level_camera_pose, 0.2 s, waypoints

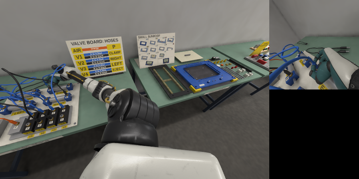R -608 505 444, -59 46 -66, -75 -2 66, 1, tips 20 35 105, 19 57 108, 7 45 63, -10 43 56, -22 42 51. Base. Head -85 49. Camera 578, 3 76 65, 100 -4 0
R348626361441546434425498566001t500500500i500500500m500500500r500500500l500500500 B500500500 E500500

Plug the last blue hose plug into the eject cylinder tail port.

R349629361442547434425500566000t501520489i504479485r500501499l501500500
